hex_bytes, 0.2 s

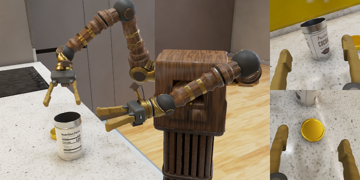R -275 365 914, 5 68 -73, -100 0 -7, 100. L -106 368 769, -94 5 -35, -35 0 94, 100. Camera 467, -1 34 94, 100 3 0

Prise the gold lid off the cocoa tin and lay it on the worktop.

8057FA7E980080080000B8158077D1800800800000
